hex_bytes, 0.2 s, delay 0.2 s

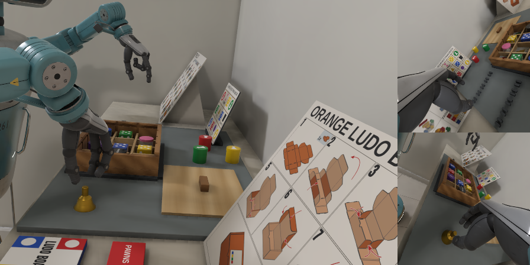R -180 264 620, 0 100 0, 43 0 90, 32, tips 15 24 125, 21 70 125, 4 70 125. L -196 161 1223, 0 100 0, -96 0 26, 20, tips 15 -33 124, 21 -97 125, 5 -40 64. Base. Camera 347, 3 26 96, 99 -10 0

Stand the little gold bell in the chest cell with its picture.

8028048A57E87F87E2D208018248018007D08018007D0801800800800800800800CAA800800800800800800800800800800800800
